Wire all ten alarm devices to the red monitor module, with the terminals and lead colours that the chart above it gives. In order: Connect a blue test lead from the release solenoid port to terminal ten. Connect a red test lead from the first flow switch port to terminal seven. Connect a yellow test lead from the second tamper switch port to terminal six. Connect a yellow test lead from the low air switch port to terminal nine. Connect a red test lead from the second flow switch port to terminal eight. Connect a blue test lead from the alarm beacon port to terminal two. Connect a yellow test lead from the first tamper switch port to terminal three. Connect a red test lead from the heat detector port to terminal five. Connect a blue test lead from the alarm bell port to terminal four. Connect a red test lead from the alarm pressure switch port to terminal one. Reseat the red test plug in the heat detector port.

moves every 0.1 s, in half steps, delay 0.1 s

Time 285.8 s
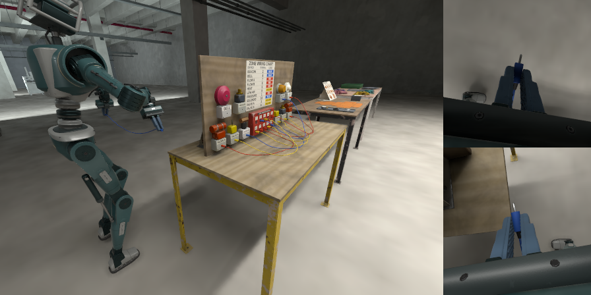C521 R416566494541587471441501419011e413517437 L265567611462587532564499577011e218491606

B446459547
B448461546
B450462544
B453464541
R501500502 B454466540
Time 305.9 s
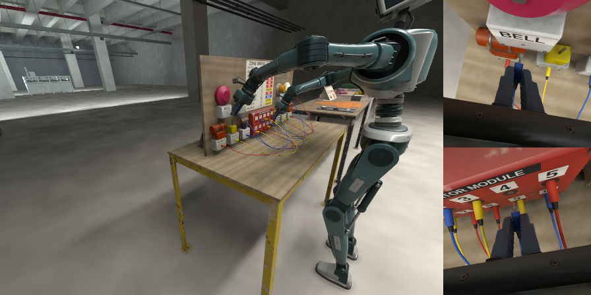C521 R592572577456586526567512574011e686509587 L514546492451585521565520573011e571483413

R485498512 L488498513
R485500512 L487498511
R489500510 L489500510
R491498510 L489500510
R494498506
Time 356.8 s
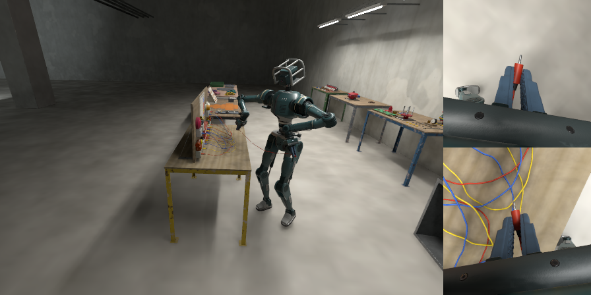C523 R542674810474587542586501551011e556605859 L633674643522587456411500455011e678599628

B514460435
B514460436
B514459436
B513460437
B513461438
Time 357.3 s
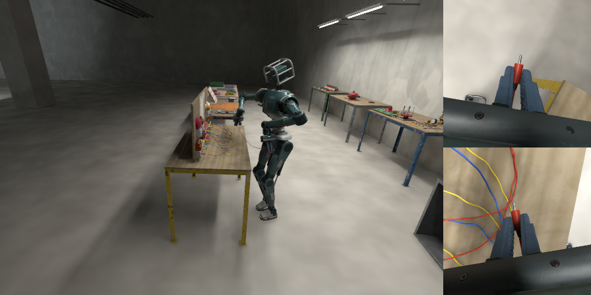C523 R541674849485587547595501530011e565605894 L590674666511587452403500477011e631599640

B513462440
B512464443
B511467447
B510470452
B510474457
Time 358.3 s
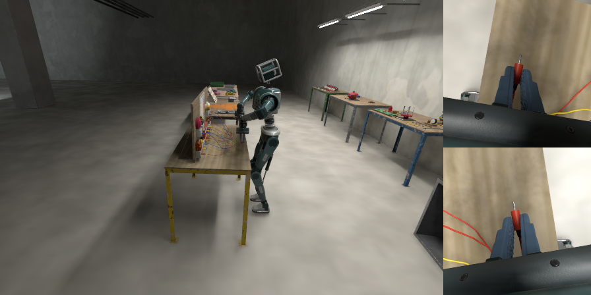C523 R553674899500587550600501500011e590605934 L545674709496587450400500507011e576599673

hold
hold
hold
hold
hold
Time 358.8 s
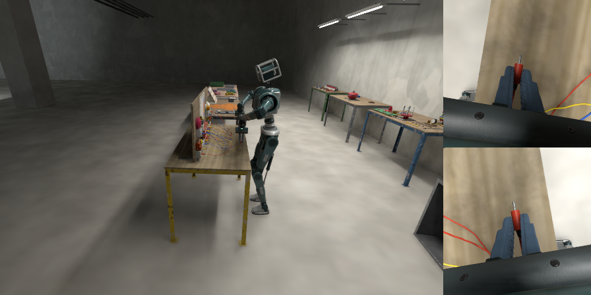C523 R553674899500587550600501499011e591605934 L544674710496587451400500508011e575599673

hold
hold
hold
R485500499499496502500 L489500502500504500500
R469500497497490501500 L477500504502510501500
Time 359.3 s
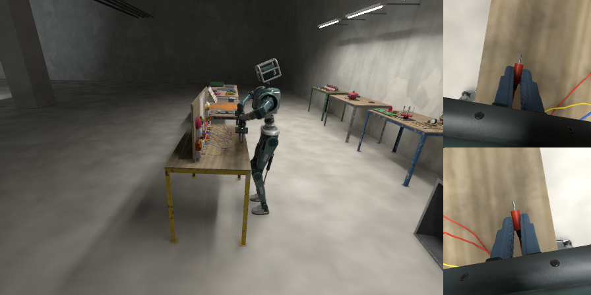C523 R553674900499587550600501500011e590605934 L544674710495587451400500509011e574599673

R448500491497484503500 L459498508501516503500
R432500481495478507500 L445496510501524503500
R426498458493472508500 L439490516503530503500
R431496434493468508500 L442482519505532504500
R439492411493466508500 L447476523505532504500
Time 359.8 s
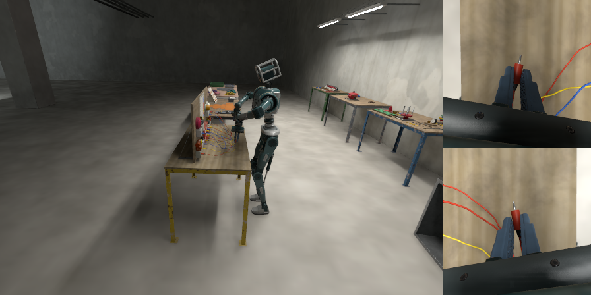C523 R537673891485589544598506520011e581608931 L530672714483588455405497530011e571598675

R448492399493468508500 L450474524503532503500
R454494393493470506500 L454476526503530503500
R459496391493474506500e420524445 L456476526503526503500
R460494389493474506500 L458478527503526503500
R462494390493474506500 L461478526503526503500
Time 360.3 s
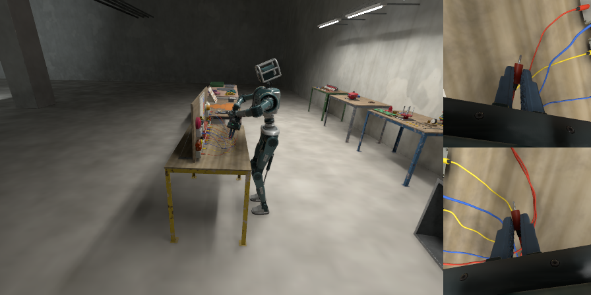C523 R525671864470589533589513544011e561615918 L518666720470588463416493553011e568596676

R465494389493474506500 L467478526503526503500
R466494389493474506500 L473478526503526503500e492486504
R467494388493474506500 L475478527504526501500
R469496388493474506500 L478480526504526501500
R473496388493474506500 L478478526503526503500
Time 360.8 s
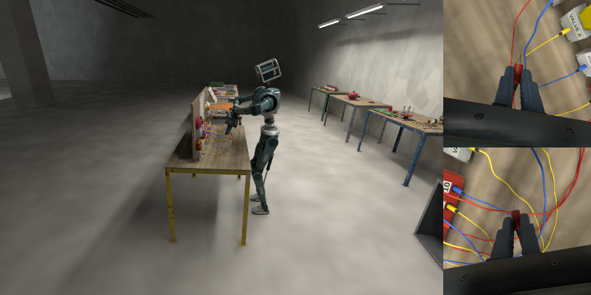C523 R516670834459589520575520563011e546619899 L511660727461588474431490572011e567593677

R480496388493472508500 L482478525503526503500
R487496384493470508500 L486476527503528503500
R490498383493470508500 L488474526503530503500
R484500389493468508500 L482474525505532504500
R469502399493468508500 L471476526505532504500
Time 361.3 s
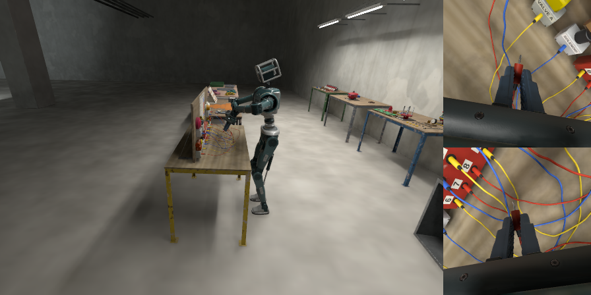C523 R512669805450587503555529579011e537620879 L507654734453587488452486587011e568591676

R444504409491468507500 L453480523504532501500
R425506421492468505500 L435484521503532503500
R415510436493470506500 L425490519503530503500
R414514449493472508500 L426496515503528503500
R418518463493472508500 L427502513503528503500e473496516
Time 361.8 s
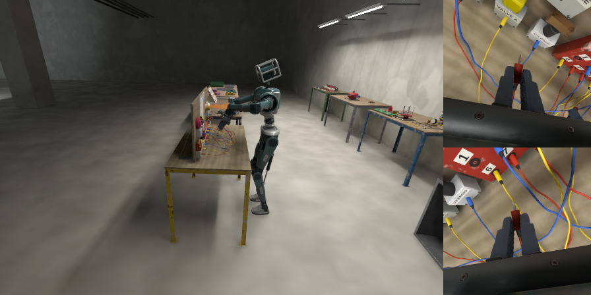C523 R494671785447583484530536588011e535618868 L491650739450586504478483596011e564590678

R422522473493474506500e503508493 L430508510503526503500e472496517
R429526484493476506500 L433512507503524503500e471496519
R438528490493476506500 L440510506503522503500e477504515
R446524497494480504500 L450508503503520503500e480508514
R458520499495484502500 L459508502502516501500e482506513
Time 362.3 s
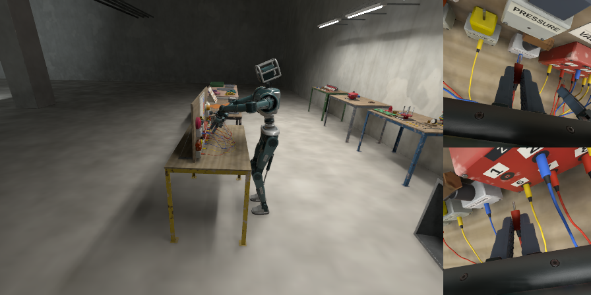C523 R477677780448579468508542590011e535620866 L474652741450585517499480598011e557590683

R470514501497490503500 L470508501502510501500e485500512
R480508501 L482502502500506500500e488502508
R491502501 L493500502e494502504
Le497498503
hold
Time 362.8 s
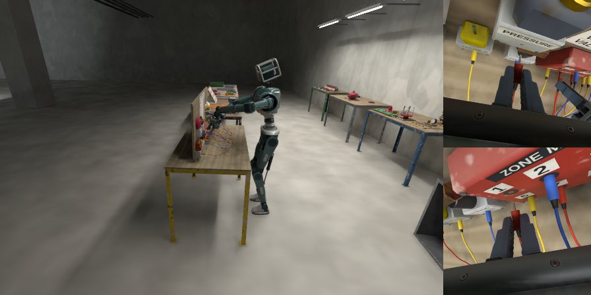C523 R472679780448578465504543590011e535621865 L470653741451585520504479598011e555591685

hold
hold
hold
L501500498
L503500497
hold
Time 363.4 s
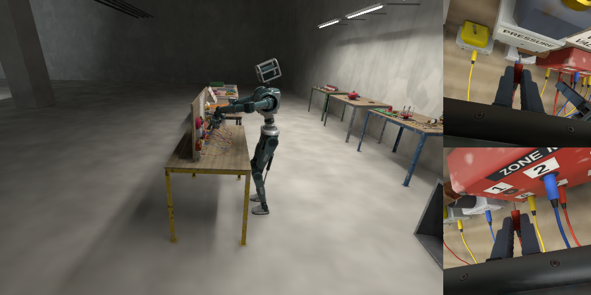C523 R472679780448578465504543590011e535621865 L470653741451585520504479598011e555591684

hold
hold
R493500502501498498500 L491498501
R487498501500498496500 L485498501501500498500
R480498501 L480498501
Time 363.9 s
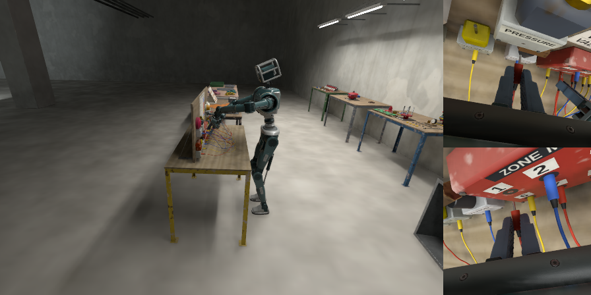C523 R471679780449579465504543590011e535620864 L469653741451585520504479598011e554590685

R480500501 L480500501
R483500500 L480498501
R485498501 L485500501
R489500502
L494498500499500502500
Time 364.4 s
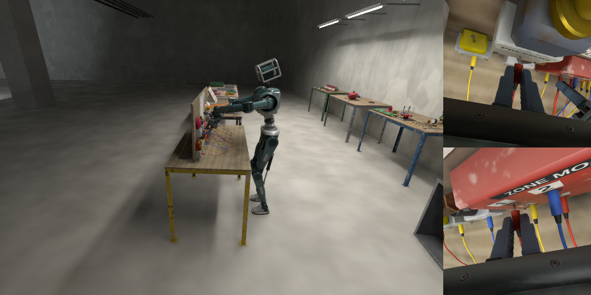C523 R468679780451579464504544590011e535620862 L465653741452585520504479598011e552591687

hold
hold
R487500501 L487498500
R478500502501502503500 L477500500500498504500
R471500504500502504500 L470500501500498506500
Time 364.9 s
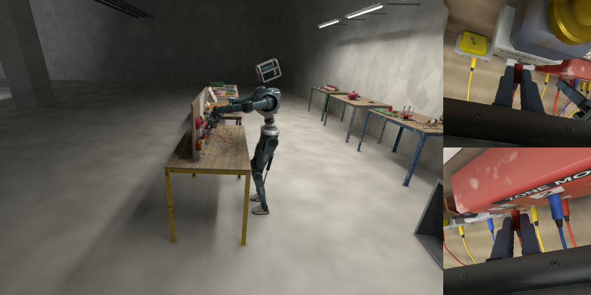C523 R466679780451579464504543590011e535619861 L464653741452585520504479598011e551591688

R467502503500502506500 L468498501
R471500502 L474498501
R473500503
L477498500
hold
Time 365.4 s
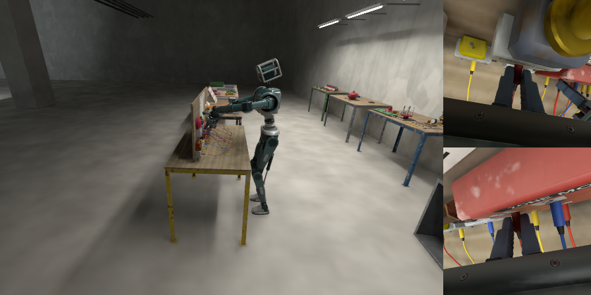C523 R465679780451579464504543590011e535619859 L462653741452585519504480598011e549591690

R480500503 L480498501
R490500503499502502500 L492498499500500504500
R501500503500500500500 L503498499501500503500
R504500501 L504498500
hold
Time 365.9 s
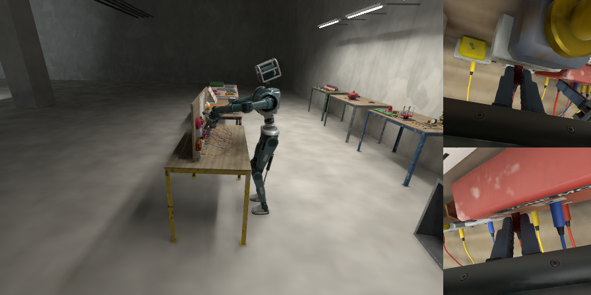C523 R465679780451579464504543590011e534619861 L462653741451585520504479598011e550591688

L502498501500500500500
hold
hold
R504500501500500500513 L504498500500500500513
hold
hold
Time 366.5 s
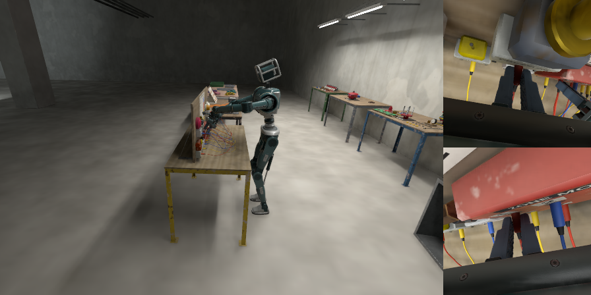C523 R465679780450579464504543590021e535619861 L462653741451585520504479598016e550591688

R500500500
hold
hold
L500500500
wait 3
R503496503 L503496499
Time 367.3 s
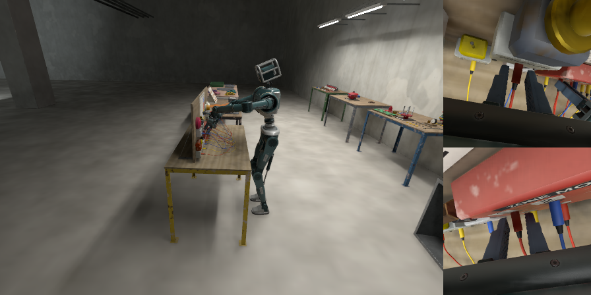C523 R465679781450579464504543590024e535619861 L463653741451585520504479598024e551591688

R507490505500500500521 L507490498500500500521
R522480510 L519482494
R541474511 L538478491
R565474509 L562482487
R585476506 L583488484
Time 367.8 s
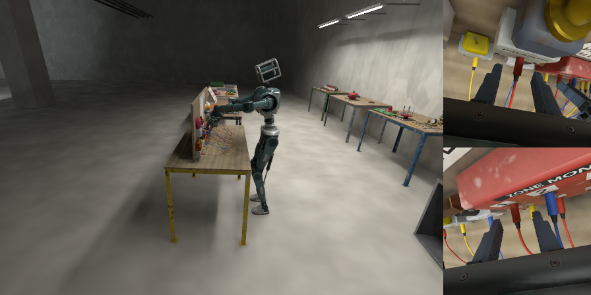C523 R471675783450579464504543590045e535618869 L468649740451585520504479598045e557590683

R596478506 L596496482
R600478505 L602498484
R603480504 L604498485
R603480504 L602498484
R599480505 L597498485
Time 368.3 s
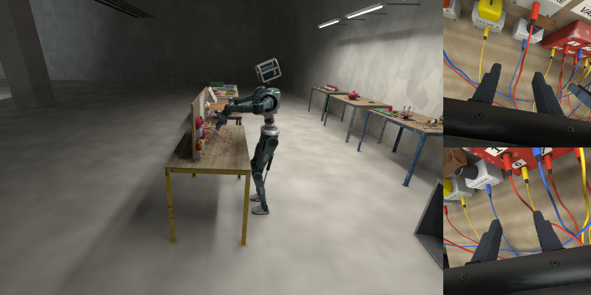C523 R496669784450579464503543590045e537618879 L494648735451585520504479598045e577592672

R592482506 L590500487
R567488504 L566500488
R542492501 L541500492
R519498501 L518500496
L506502500
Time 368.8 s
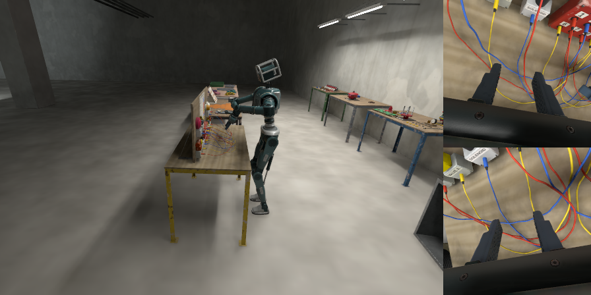C523 R514665785450579464503543590045e537619880 L511648732451585520504480598045e591593668

hold
R500500500
hold
hold
R497490507503500499479
R495480519504500500500
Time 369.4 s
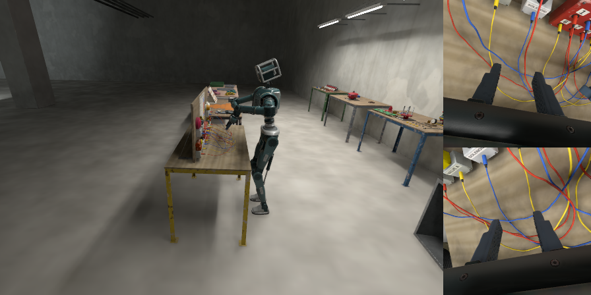C523 R515665786450579464504543590045e537618881 L512648732451585520504480598045e591593668

R491462535506500500500
R486450548508500501500
R482440560511500500500
R483436564511500500500
R483436564511500500500
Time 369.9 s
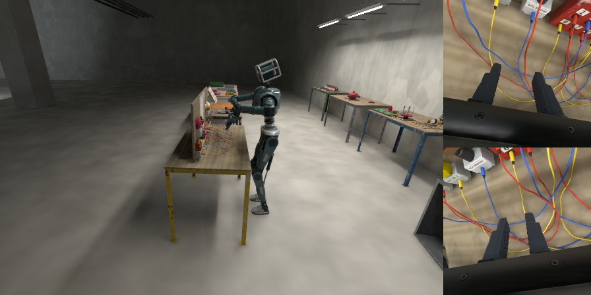C523 R511654797450581470503536593024e538608890 L512648732451585520504480598045e591593668

R483440564511500500500
R481450568513500499500
R481464574513500499500
R480482582511500500500
R478496588511502500500
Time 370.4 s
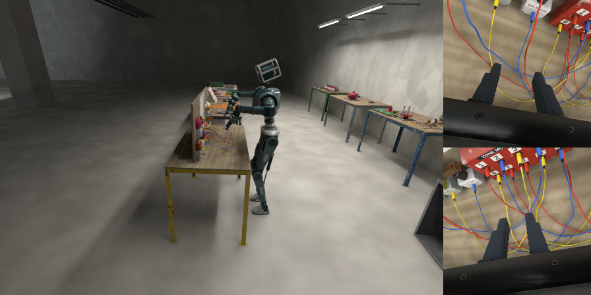C523 R507641815451584479503526596024e544598904 L512648732451585520504480598045e591593668

R477502590511500500500
R477502590513500500500
R478502592513500500500
R478504592513500500500
R479504590511500500500
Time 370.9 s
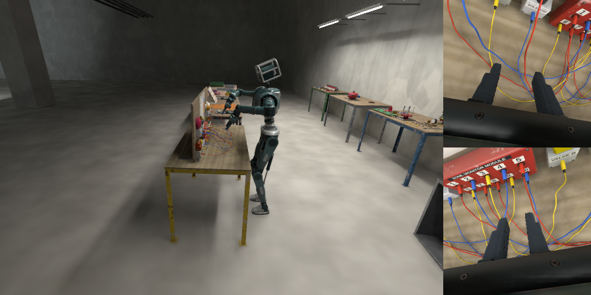C523 R501641839450586487503516599024e556596918 L512648732451585520504480598045e591593668

R477502590511502500500
R477502592513502500500
R479502590513500500500
R479502590511500500500
R478502592511500500500
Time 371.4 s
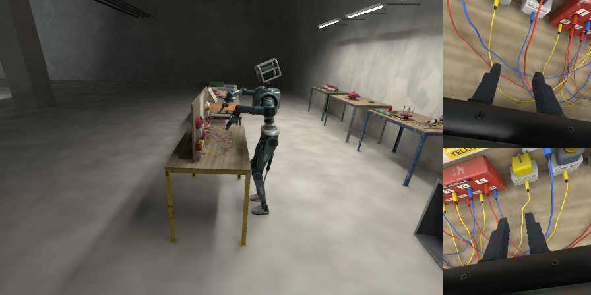C523 R495642862450587496503506600024e568595926 L512648732451585520504480598045e591593668

R477502590513500500500
R477504590513500500500
R479504590511502500500
R479502590511502500500
R479500590513500500500
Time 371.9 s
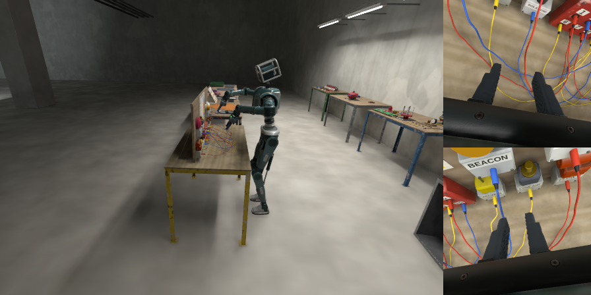C523 R489643886450587505504496600024e576595931 L512648732451585520504480598045e591593668

R477502590513500500500
R472504581513500500500
R463508570511500500500e489496496
R449512545511500500500e467498486
R440516525511500500500e453500478
